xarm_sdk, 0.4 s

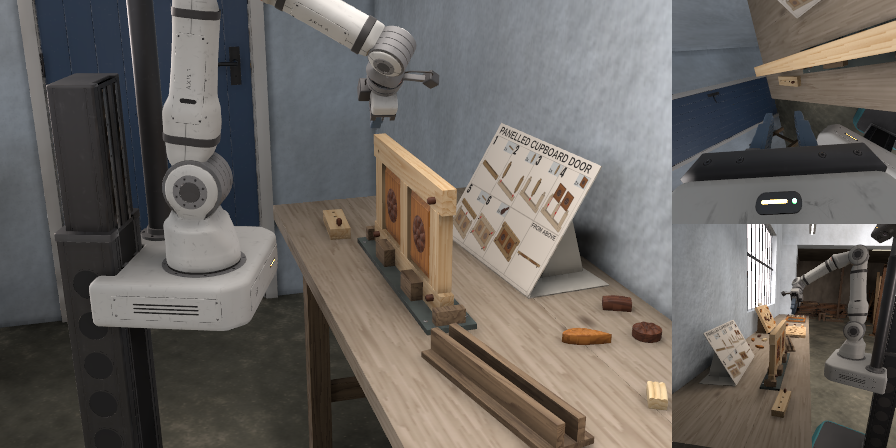R 385 167 368, -21 72 -67, 13 -65 -75, 30. Base. Camera 544 -1542 739, -13 93 -33, 99 13 -2
arm.set_servo_cartesian([385.0, 166.6, 368.4, -131.8, 2.5, 13.8])
arm.set_gripper_position(230)
base.move(0.0, 0.0, 0.0)

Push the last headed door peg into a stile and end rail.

arm.set_servo_cartesian([360.4, 226.0, 373.6, -139.9, 14.7, 21.9])
base.move(0.1, 0.0, 0.0)
